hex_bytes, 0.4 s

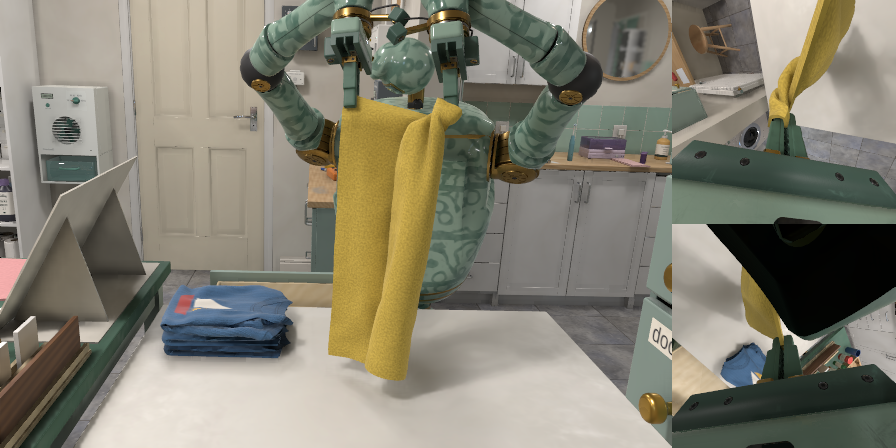R 27 58 969, 0 89 -46, -26 -45 -86, 3. L 182 62 914, 3 89 -45, 29 42 86, 3. Base. Camera 1346, 1 26 96, 100 -3 0

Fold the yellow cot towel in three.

86E804810800800800FFF8668047E8800800800FFF800800800
